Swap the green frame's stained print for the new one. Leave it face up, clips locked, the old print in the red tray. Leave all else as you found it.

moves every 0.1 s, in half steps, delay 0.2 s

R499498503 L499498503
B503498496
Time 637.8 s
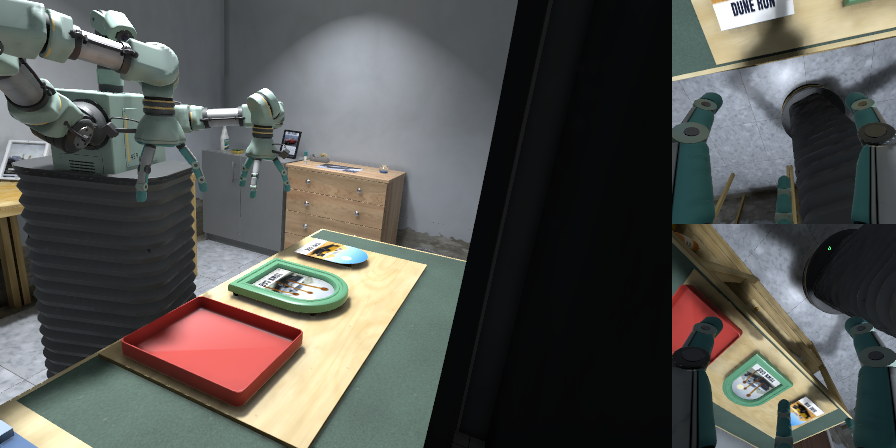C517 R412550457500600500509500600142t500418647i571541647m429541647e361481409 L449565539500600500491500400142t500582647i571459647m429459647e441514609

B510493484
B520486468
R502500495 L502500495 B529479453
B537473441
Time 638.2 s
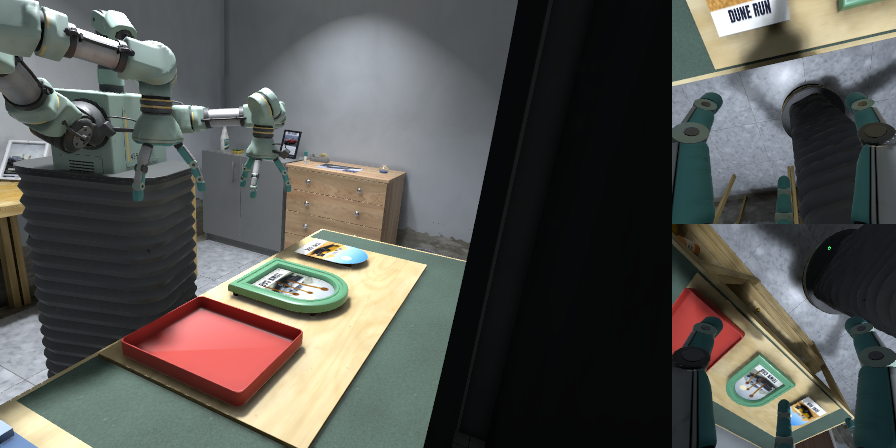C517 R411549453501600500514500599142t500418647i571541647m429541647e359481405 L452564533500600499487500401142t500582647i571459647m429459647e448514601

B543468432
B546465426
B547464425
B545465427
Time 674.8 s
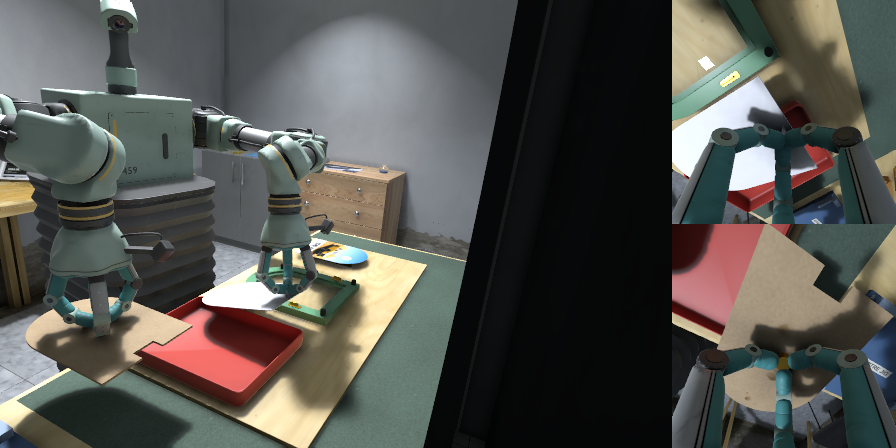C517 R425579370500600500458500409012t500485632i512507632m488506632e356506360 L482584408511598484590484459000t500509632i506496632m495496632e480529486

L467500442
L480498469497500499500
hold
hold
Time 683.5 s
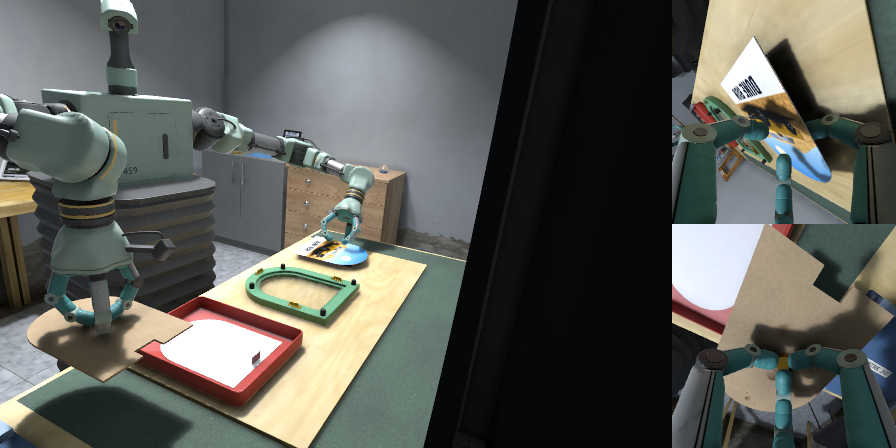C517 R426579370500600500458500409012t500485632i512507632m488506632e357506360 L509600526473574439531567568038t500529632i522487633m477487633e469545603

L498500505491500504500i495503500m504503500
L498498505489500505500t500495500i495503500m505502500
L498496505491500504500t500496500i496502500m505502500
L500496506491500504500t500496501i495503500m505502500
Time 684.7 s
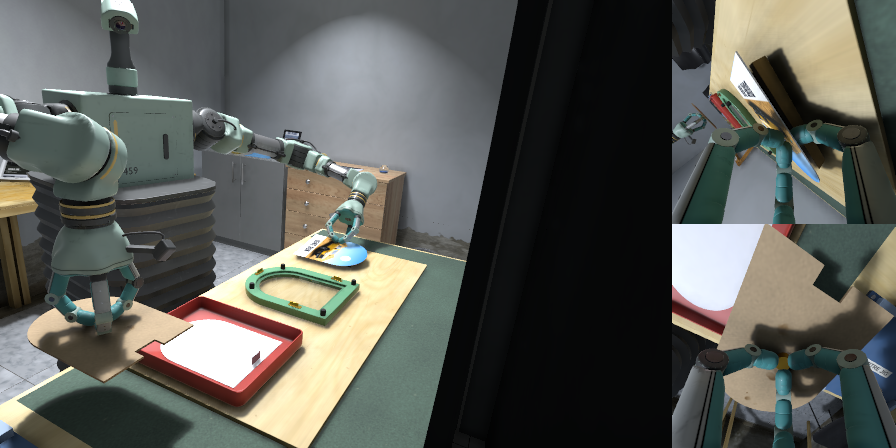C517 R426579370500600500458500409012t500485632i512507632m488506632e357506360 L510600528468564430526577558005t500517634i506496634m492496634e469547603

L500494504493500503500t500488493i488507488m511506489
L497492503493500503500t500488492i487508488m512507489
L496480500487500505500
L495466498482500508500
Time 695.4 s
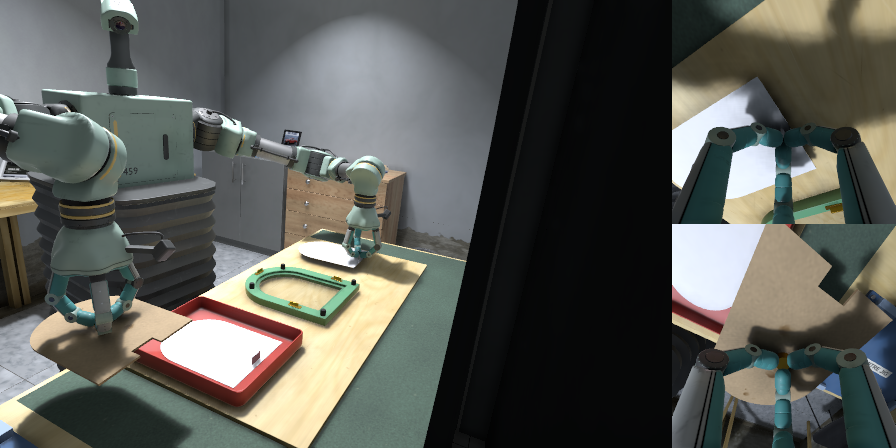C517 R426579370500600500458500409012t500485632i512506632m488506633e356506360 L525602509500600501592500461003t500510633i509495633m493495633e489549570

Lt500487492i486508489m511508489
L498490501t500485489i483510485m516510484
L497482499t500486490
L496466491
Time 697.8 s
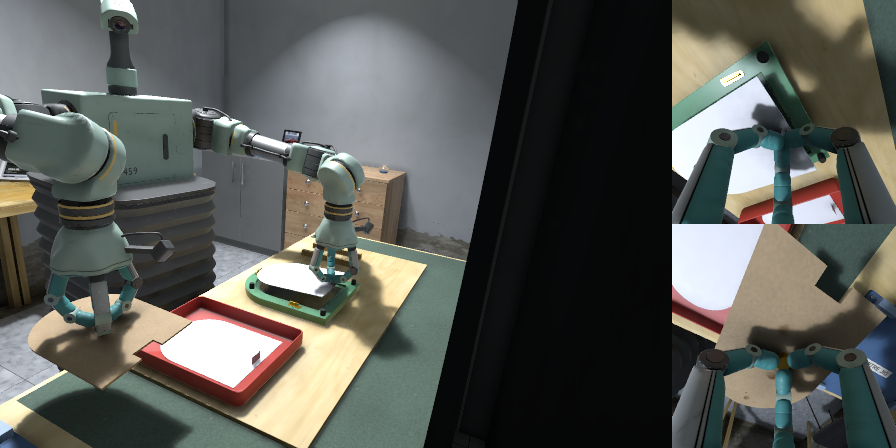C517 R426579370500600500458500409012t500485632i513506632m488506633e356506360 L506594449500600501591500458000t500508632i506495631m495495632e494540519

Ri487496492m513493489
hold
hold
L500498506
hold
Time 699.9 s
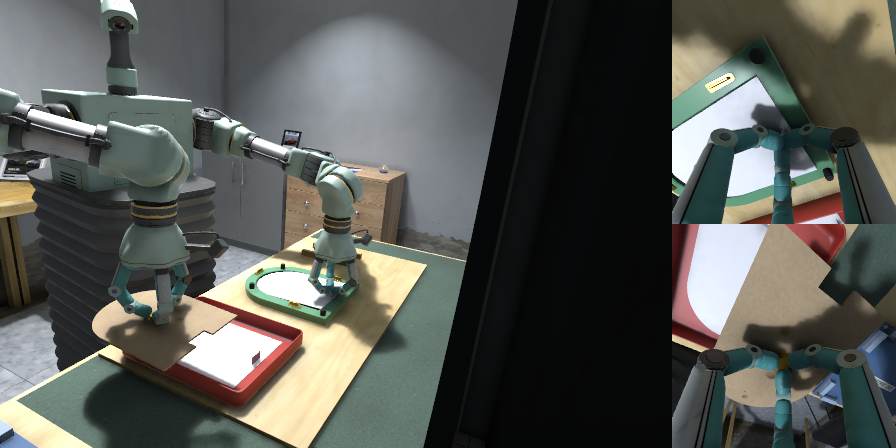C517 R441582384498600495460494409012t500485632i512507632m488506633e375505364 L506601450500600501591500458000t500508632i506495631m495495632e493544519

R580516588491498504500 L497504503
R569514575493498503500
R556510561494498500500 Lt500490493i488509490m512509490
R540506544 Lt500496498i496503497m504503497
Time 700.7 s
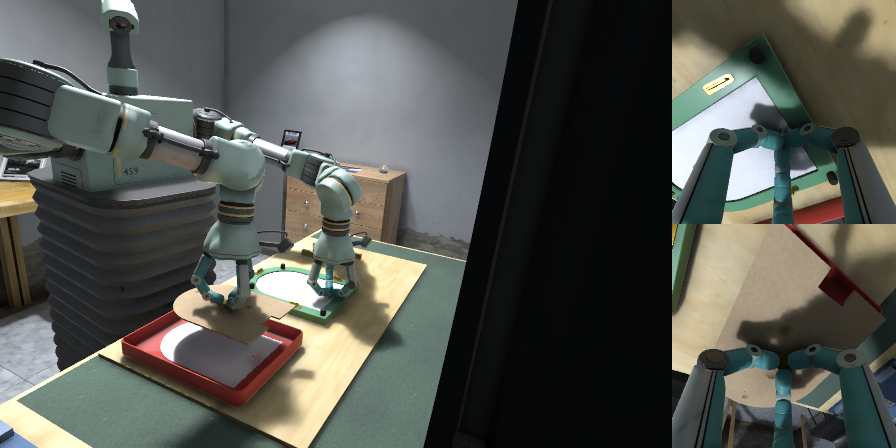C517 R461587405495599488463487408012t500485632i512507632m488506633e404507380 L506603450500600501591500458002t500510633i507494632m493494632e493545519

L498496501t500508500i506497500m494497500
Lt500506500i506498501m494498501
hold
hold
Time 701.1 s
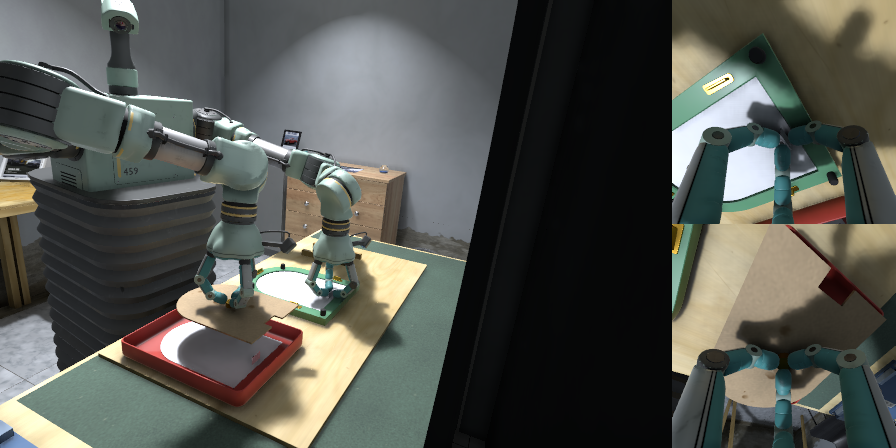C517 R461587406495599488463487408012t500485632i512507632m488506633e405508380 L506603450500600501591500458015t500517633i512491632m488491632e493545519

hold
R497496499t500507496m515494487 Li501500500m499500500
L496496500
hold
Ri486497491
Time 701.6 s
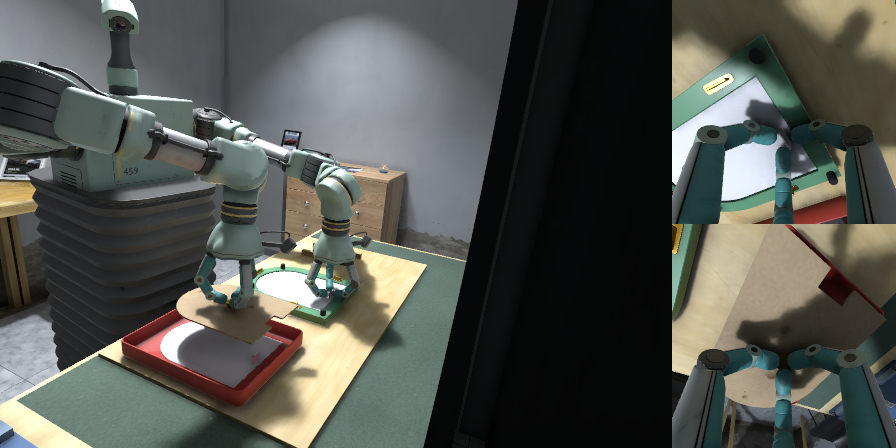C517 R461587405495599488463487408012t500486632i512507632m488506633e405508380 L506603450500600501591500458019t500518633i515491632m485491633e493545519

hold
hold
L498490501
R496498502 L499480503500498500500
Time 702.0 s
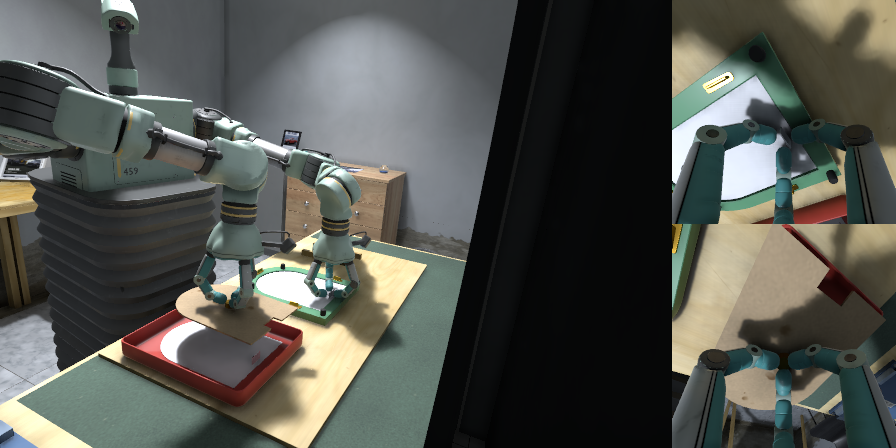C517 R461587405495599488463487408012t500486632i512507632m488507633e405507380 L505602450500600501591500458019t500518633i515491632m485491633e493545519

L500464506500494500500
R497498503 L502452514500486500500t500499500i500501500m501501500
R502498510 L506448530500472500500t500497499i497502499m504502498
R508500523 L511452547500454500500t500499500i500501500m500501500
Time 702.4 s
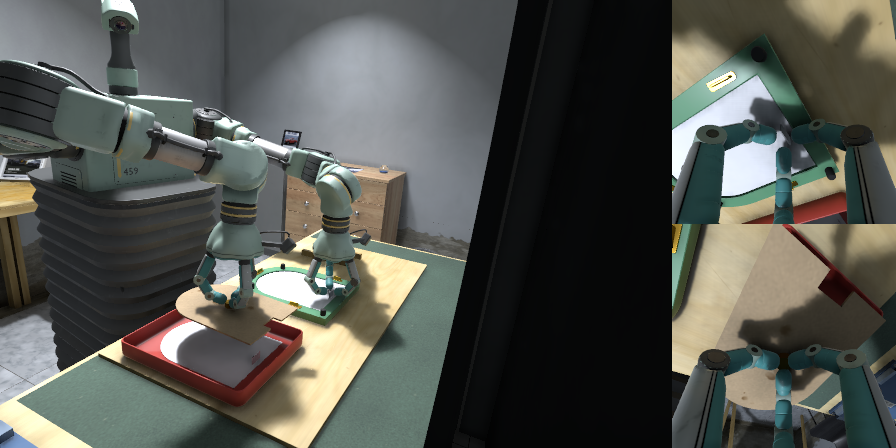C517 R461587405495599488463487408012t500486632i512507632m488507633e405508380 L506600450500600501591500459019t500518633i515491632m485491633e493543520

R520502548 L520464568500434500500i499500500m500501500
R530504572 L524476583500418500500m499500501e512496569
R543506597499500498500 L526484593500408500500
R551510615 L526488598500404500500
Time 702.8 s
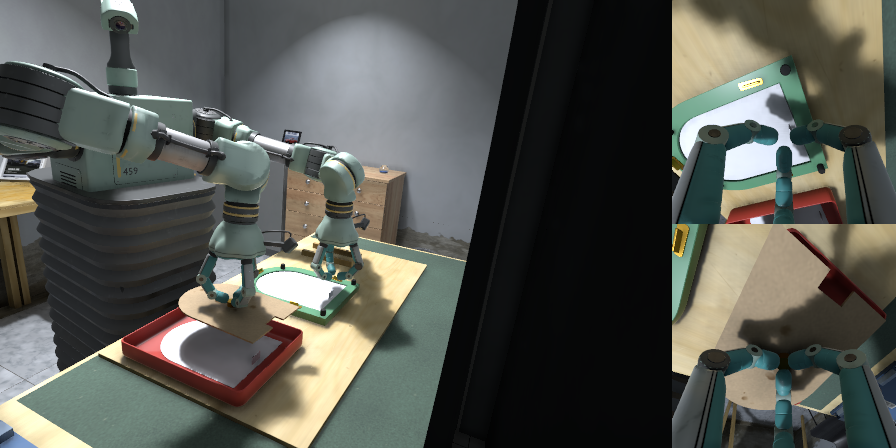C517 R463588409495599488462487408012t500486632i512507632m488507633e408508383 L508593457500600501598500482016t500516633i514492632m486493632e495541528

R555512624501500497500i486496490 L526488598500402500500e503506584
R556512628 L526488598500402500500e501498584
R555510629503500497500 L528486597499402498500
R555512629 L525486596500404500500
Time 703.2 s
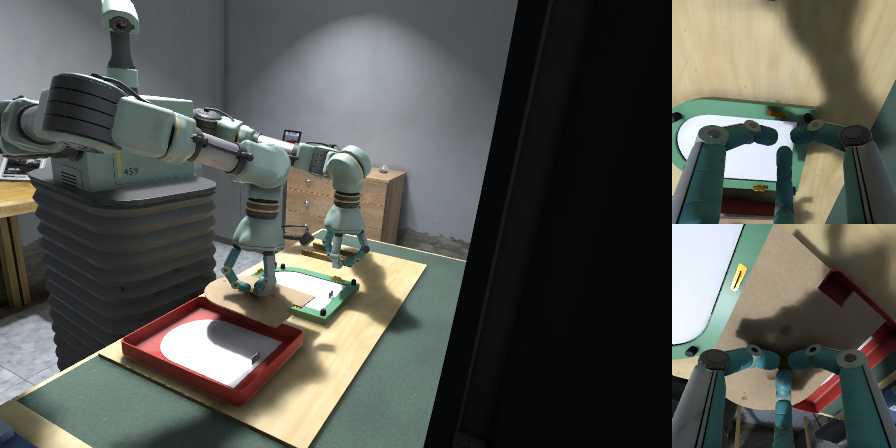C517 R470589423495599488462487408012t500486632i512507632m488507633e417510392 L511592470500600500597500526016t500516633i514492632m486492633e496541538

R551512622 L524486594500406500500
R548514612501498497500 L523486586500412500500e491500567
R541514596501500497500 L519490570500428500500e493492555
R533514577t500506497 L513492551500446500500e494496537
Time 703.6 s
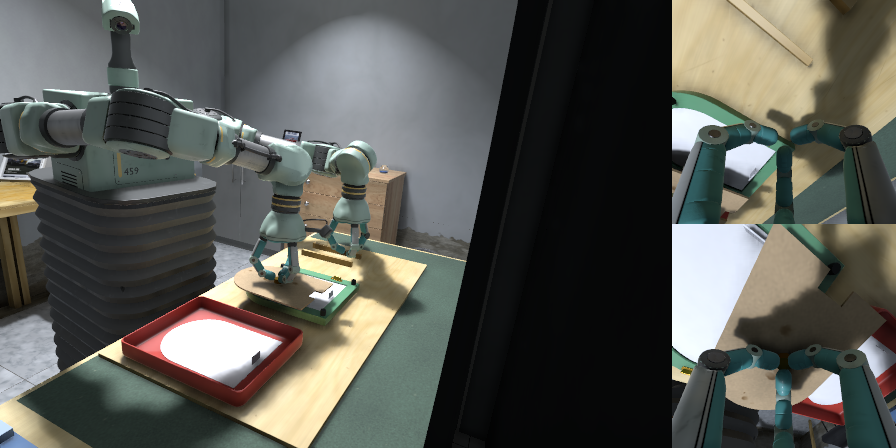C517 R479592445496599489462488408012t500486632i512507632m488507633e430514411 L516590486500600500567500574016t500516633i513492632m486492633e495541554

R523512553501500497500 L506494530500468500500e497498519
R513508536
hold
hold
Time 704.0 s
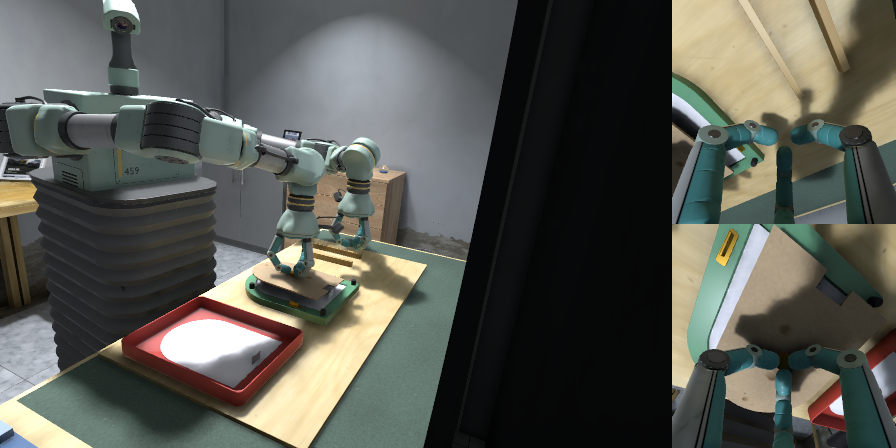C517 R485594457497599489462489408012t500485633i512507632m488506632e434517420 L519589494500600500544500590016t500516633i513492632m486492633e494541560

R499498503
hold
hold
hold
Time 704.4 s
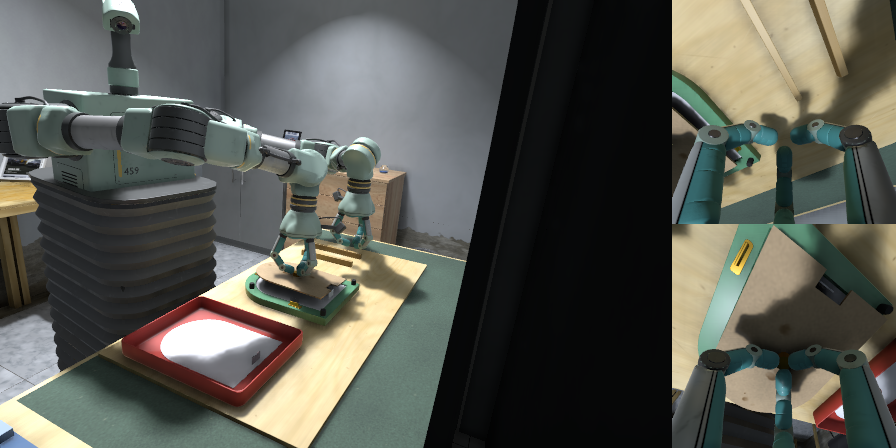C517 R486595459497599489463489408012t500485633i512507632m488506632e434517422 L519589495500600500542500591016t500516633i513492632m486492633e494541560

Rt500507495i486496489m514495489
hold
hold
R495496498 L497496497
hold
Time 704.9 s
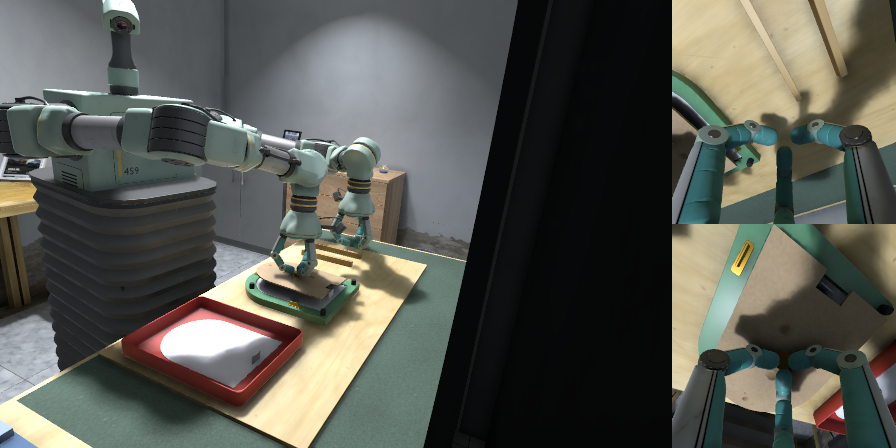C517 R486595459497599489463489408012t500485632i512507632m488507632e434518422 L519589495500600500542500591016t500516633i513492632m486492633e494541560

hold
hold
R497496499
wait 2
R497500499501500497500
R497504499503500497500
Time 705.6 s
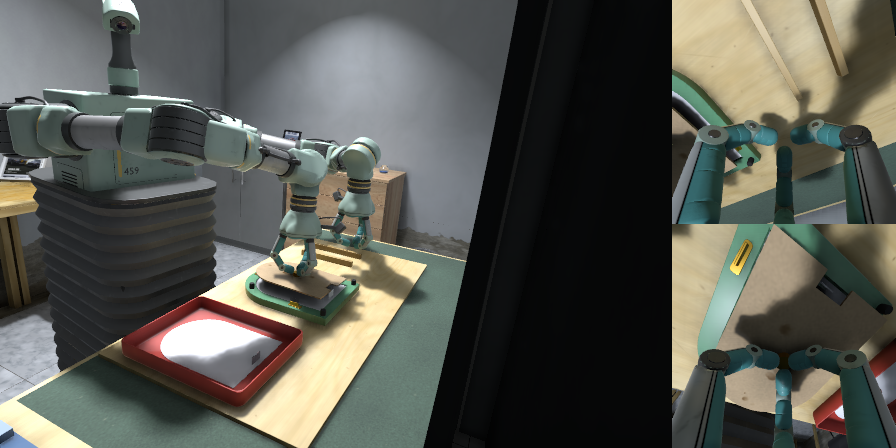C517 R486595459497599489463489408012t500485632i512507632m488507632e434517421 L519589494500600500542500591016t500516633i513492632m486492633e494541559

R496510500506500493500
R496516500509498492500
R496520500509498492500
R496522502
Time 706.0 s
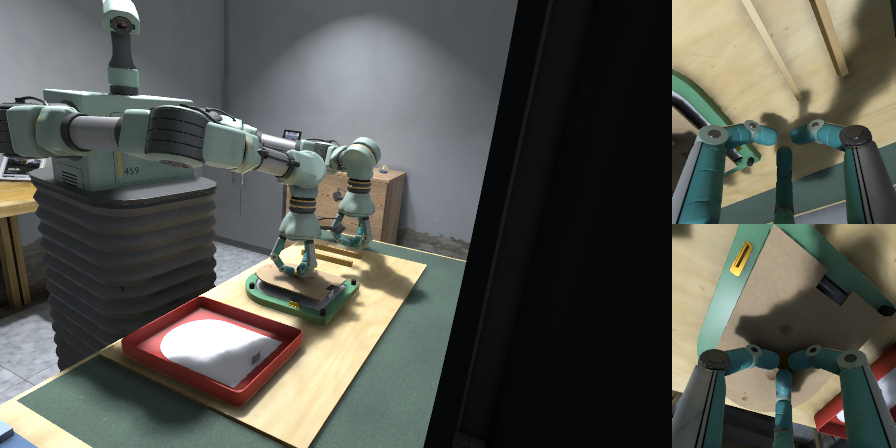C517 R486596459500600491462492408012t500485632i512507632m488507632e434519419 L519589494500600500542500591016t500516633i513492632m486492633e494541559

R496520502505500496500
R498518501
R497514499
R497510499
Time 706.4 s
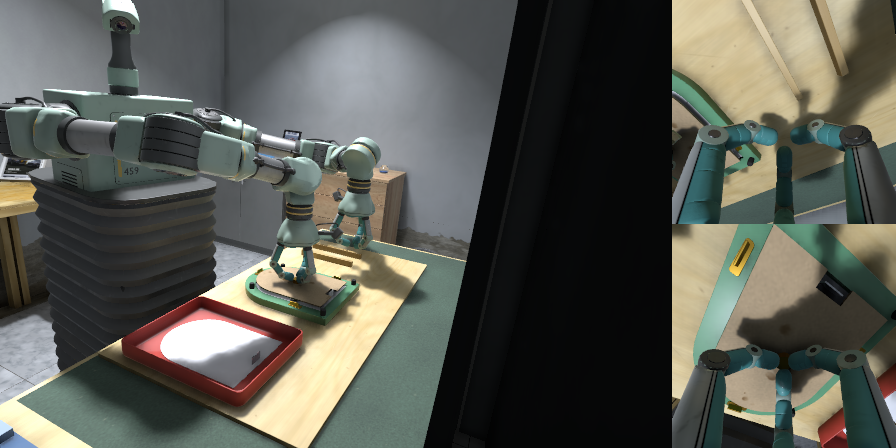C517 R486600459502600495463496407012t500485632i512507632m488507632e433522417 L519589494500600500542500591016t500516633i513492632m486492633e494541560

R497504499499500498500
Rt500505496i489496492m511497493
Rt500502499i496498498m504499498
R496496500t500499500i501500500m499500500
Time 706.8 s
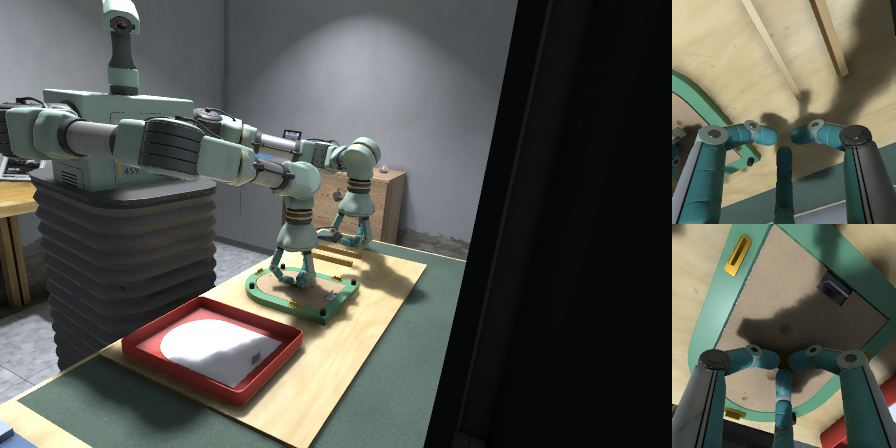C517 R486601459503600495463496407012t500485632i512507632m488507632e433523417 L519589494500600500542500591016t500516633i513492632m486492633e494541560

Rt500498500i502501500m498501500
Rt500496500i503502500m497502500
Rt500493500i506504500m494504500
Rt500494500i506503500m494504500
Rt500496500
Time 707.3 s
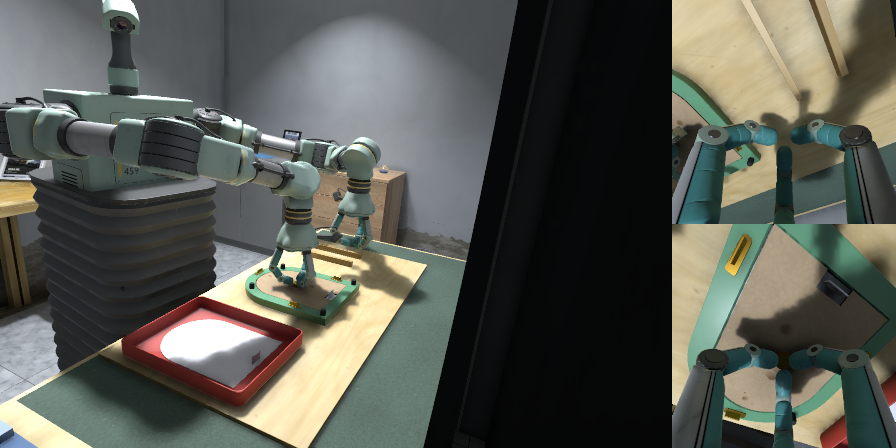C517 R486601459503600495463496407018t500482632i514509632m486508632e433523417 L519589494500600500542500591016t500516633i513492632m486492633e494541560

hold
R497494499
R497488499
R497478497t500505500i497498500m503498500
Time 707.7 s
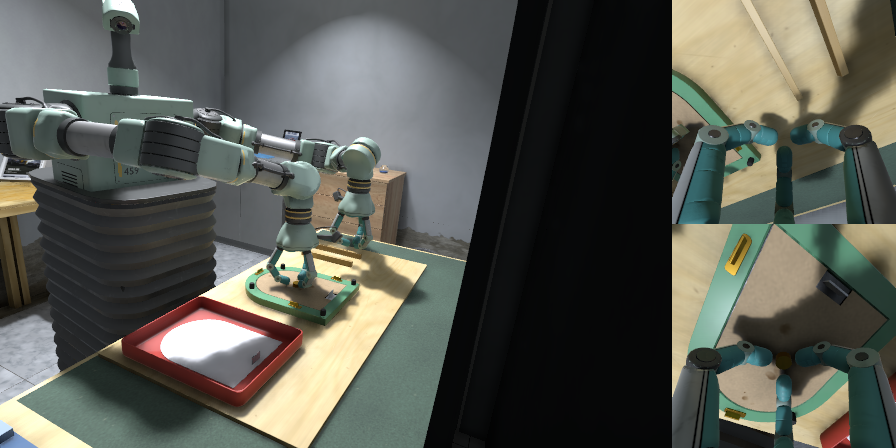C517 R486601459503600495463496407029t500477632i519511632m481511632e433523417 L519589494500600500542500591016t500516633i513492632m486492633e494541560

R497470482501500502500t500506500i496498500m504498500
R496464460503502501500t500505500i496498500
R497470432505504502500t500499500i500499500m501500500 L493500488
R497480410506506504500t500502498i495497497m505497497 L487504475
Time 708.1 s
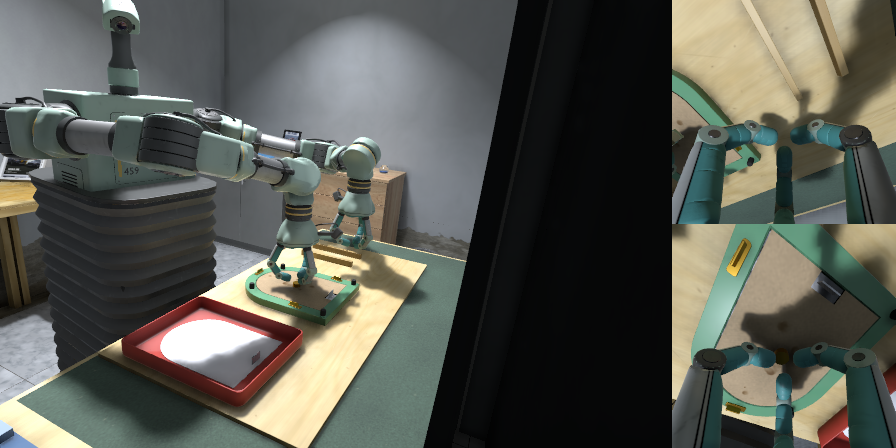C517 R486598457503600495463496407021t500482632i516509632m484509632e432520415 L519589495500600500542500591016t500516633i513492632m486492633e494541559

R498490397508506503500t500502500i498499500m502499500 L480510452502498499500
R497494395508506503500t500503499i496498498m504498498 L473516436
R498496412t500501501i500500502m500500502 L467518421
R496498434503504503500t500502499i496498499m503498499 L464520415e507508423
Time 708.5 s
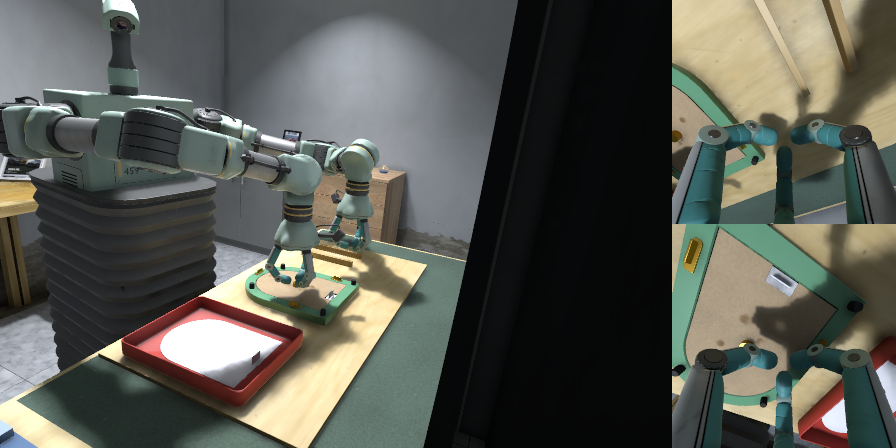C517 R486596443501600498460499408015t500484632i513508631m487508631e428519406 L517590489500600500542500591016t500516633i513492632m486492633e495542555

R497498462t500499501i501501501m499500501 L464520415e505504424
Rt500499501 L468518420e502506428
Rm498501501 L473516436
L480510452
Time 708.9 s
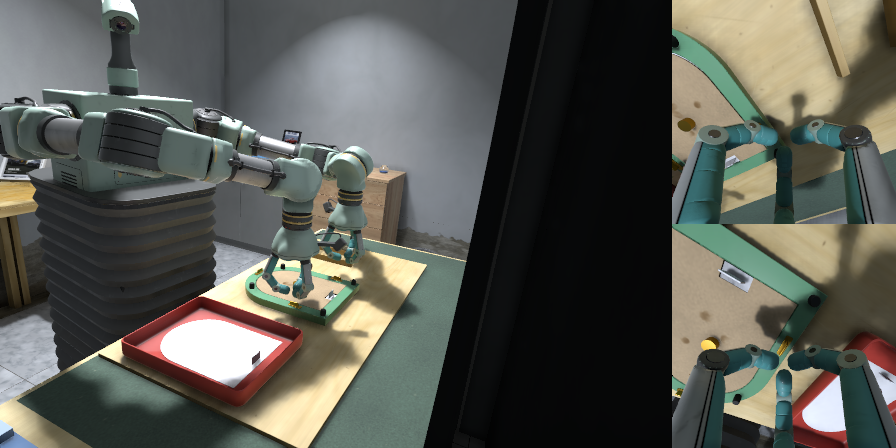C517 R486596435500600500458500409014t500484632i513507632m487507632e425520402 L512594476500600501542499591016t500516633i513492632m486492633e496543544

L486506471
hold
hold
hold
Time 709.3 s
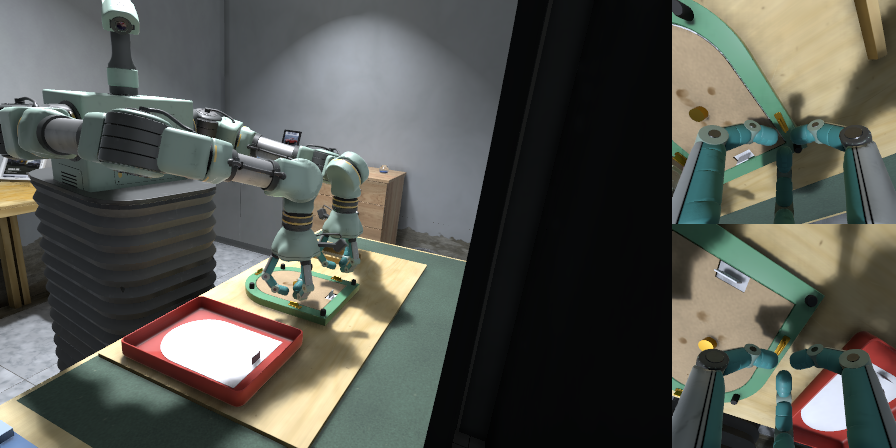C517 R486596434500600500458500409016t500484633i513508632m486508632e425520402 L510596470500600501542499591016t500516633i513492632m486492633e495544539

hold
R496506500 L497506499
R496516500 L497516499498500501500
R494528500501500497500 L497528499
R496534500t500504500i497498500m503498500 L497534499t500496500i497502501m504502500
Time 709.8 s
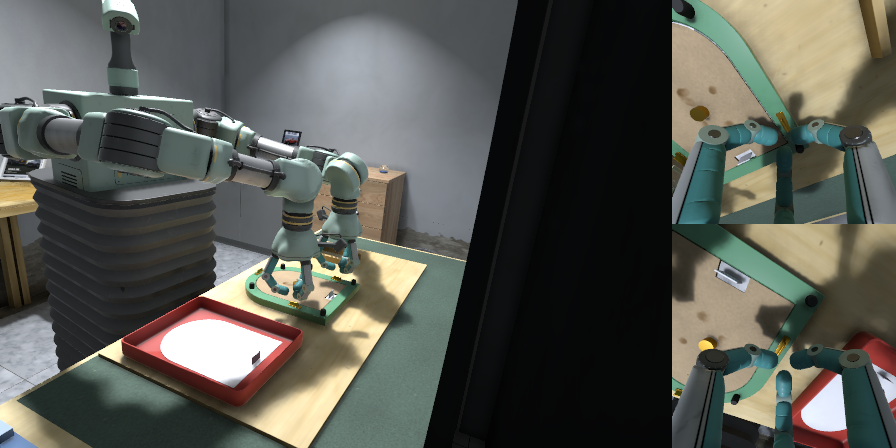C517 R486596435500600500458500409016t500484633i513508632m486508632e425520402 L510596470500600501542499591016t500516633i513492632m486492633e495544538

R496530500t500505500i496498500m504498500 L497528499t500495500m505502500
R496522500t500505500i496498500 L496520500t500495500i496503500m505502500
R496512500t500505500i496498500m504498500 L496510500t500495500i495503500m505503500
Rt500499500i496497500m504498500 Lt500495500i495503500m505503500
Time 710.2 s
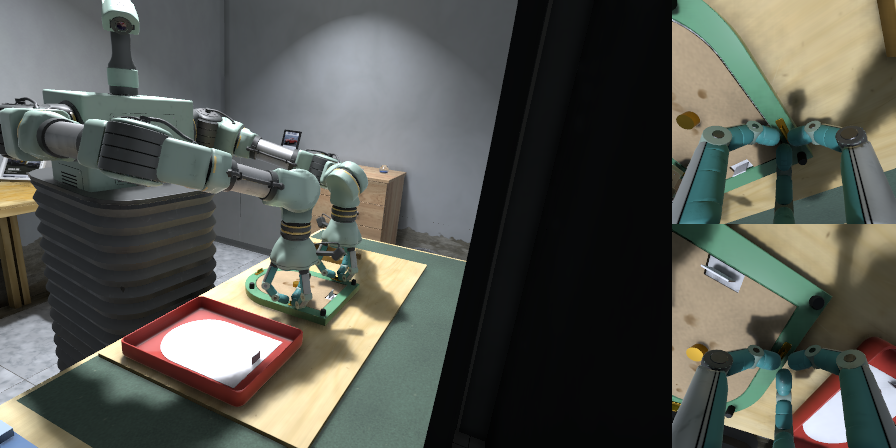C517 R486601435500600500458500409009t500488633i511507632m489506632e425523402 L510601470500600500542500591009t500512633i511493633m489494633e495548538

Ri496497500m504498500 Lt500500499i495503500m500501499
Ri496497500m504498500 Lt500498498i497502497m503503497
Rm504497500 Lt500492494i491506491m510507491
R497498499500504500500t500505497i494497495m506497495 L498500501500504500500t500487492i486509486m516510486
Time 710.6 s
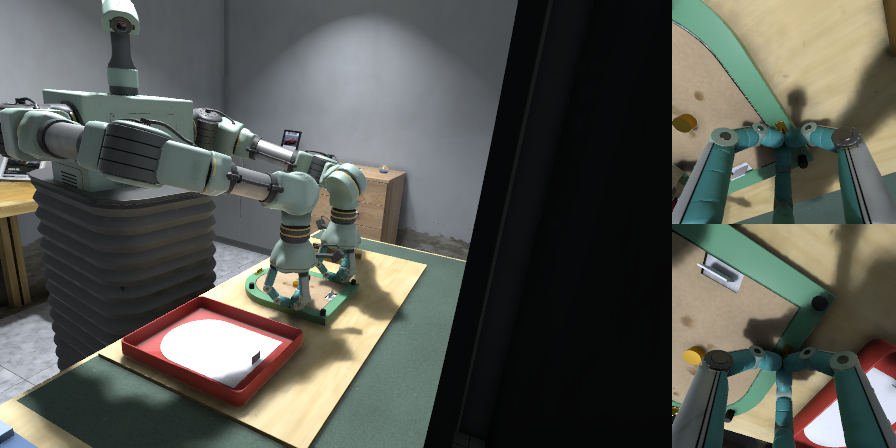C517 R486602435501600500458501409003t500487632i507504633m493504633e425524401 L510602470500600500542500591002t500510632i506496633m492495633e494549538

R497498503500524500500t500511493i488494488m512493488 L497498497500524500500t500486490i484510483m518511483
R498498505500550500500t500514490i483491482m517491482 L494498496500550500500i484511484m516511484
R501498508500582500500t500513491i484491484m516491484 L489498494500582500500
R505496511500608500500i483490484m516490485 L485498491500608500500
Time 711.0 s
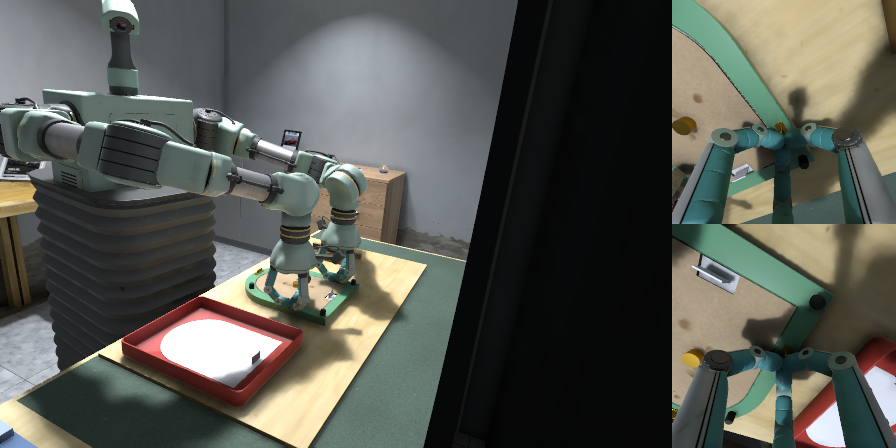C517 R486603435500600500453500412000t500489631i506503632m494504632e425524402 L510602470500600500546500589000t500509632i506495632m495495632e494549539

R508496514500626500500t500513491 L482498493500624500500
R510496513500634500500 L481498495500632500500
R513498510500636500500 L478498500500636500500
R513498505500636500500e510528518 L479498502500638500500
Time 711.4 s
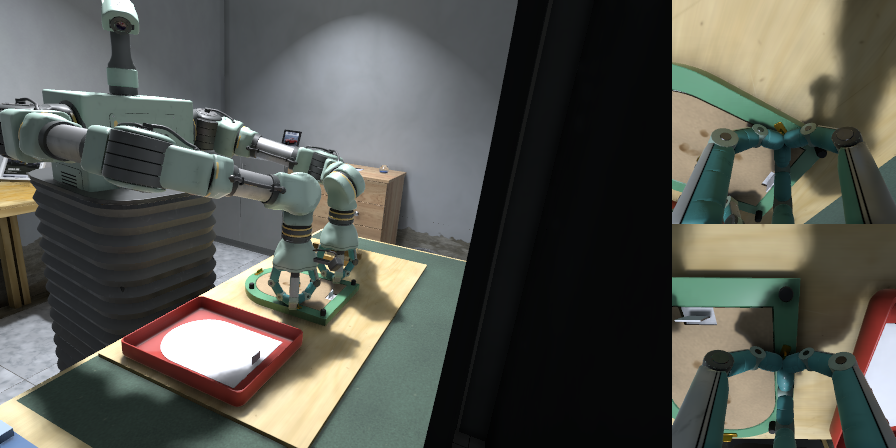C517 R486603437500600500414500448000t500489632i506504632m495505632e426526403 L508602469500600500585500552000t500509632i506495632m495495632e495545538

R514498503500638500500e507528517 L479498507500638500500
R513498499498634501500e508528518 L482498510500634500500
R512498497498618501500 L485498511500616500500
R507498495498596501500 L489498509500594500500
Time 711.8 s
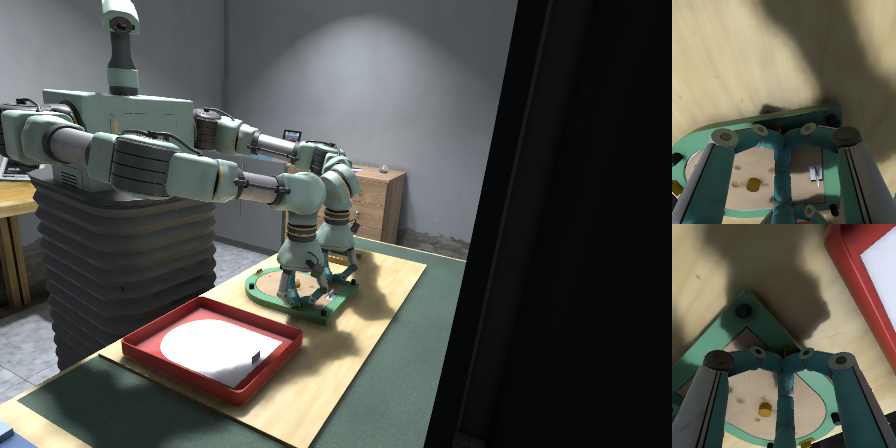C517 R489602438500600500403500525000t500489632i506504632m495505632e428530405 L505602469500600500597500474000t500509632i506495632m495495632e496539539

R502498495500564500500 L492498508500560500500
L494498507502534499500
hold
Rt500510493i487492488m512491489
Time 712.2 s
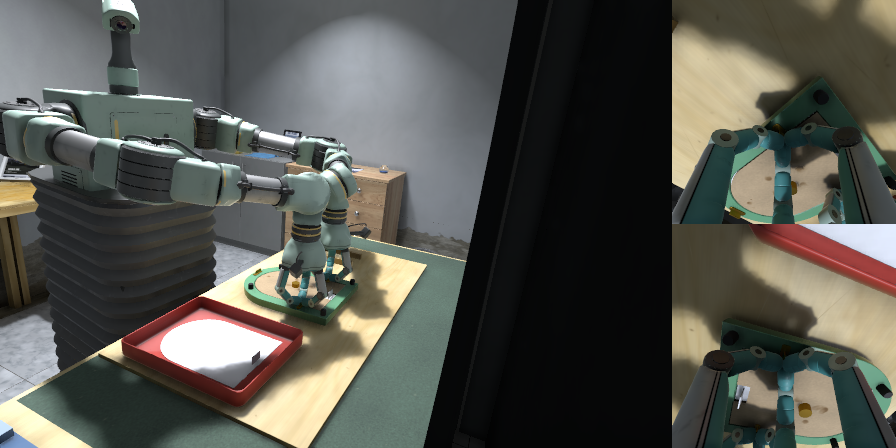C517 R491602438500600500421500561000t500489632i506504632m495505632e428531407 L504602470500600500580500439000t500510633i505494632m494495632e497536539

R498496494t500503498i495497497m504497497
Rt500499500i501500500m499500500
Rt500498500i502501500m498501500
Rt500496500i502502499m497501499
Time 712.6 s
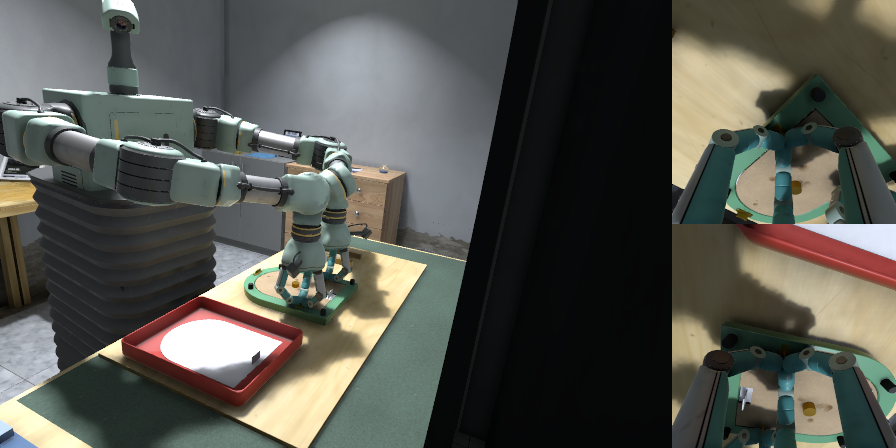C517 R491602438500600500423500564002t500489632i507504633m495506632e428532407 L504602470500600500577500436000t500510633i505494632m494496632e497536539

Rt500495500i503502499m497501499
R497496499t500497500i505503500m493501500
R496486500m492500501
R494476502t500500501i504502501m492500501
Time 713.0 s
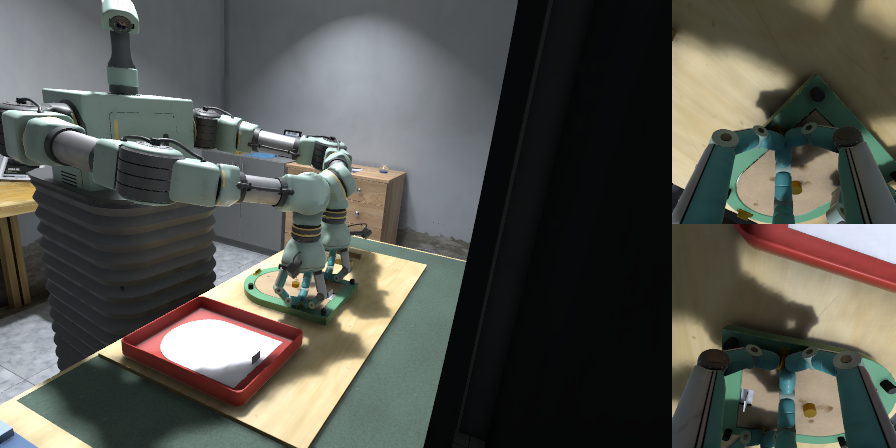C517 R491602437500600500423500564011t500484632i510506632m491509632e428532406 L504602470500600500577500436000t500510633i505494632m494496632e497536540

R485464515500498500500m494499501
R472458531500494500500i501500500m500499500
R447464564500486500500
R422476594500480500500m503500500
